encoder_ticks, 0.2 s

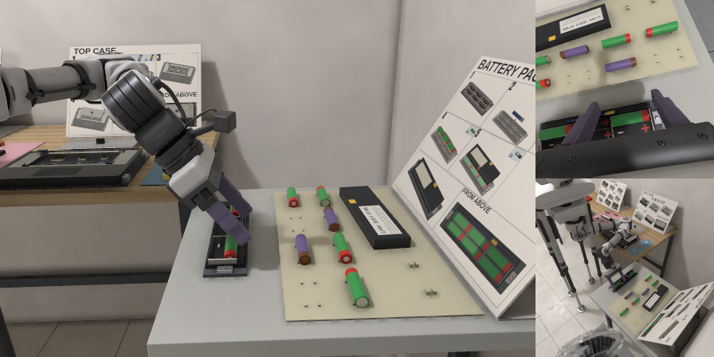R joints -73 89 90 143 127 81 -76, 672 16 60, 60 4 -80, 6 -100 0, 78. Torso joints 613. Camera 739 -548 340, -5 93 -35, 100 4 -2
1221,3059,3074,3671,3491,2968,1179,78,613

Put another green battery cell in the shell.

1253,3049,3086,3602,3578,2925,1194,78,613
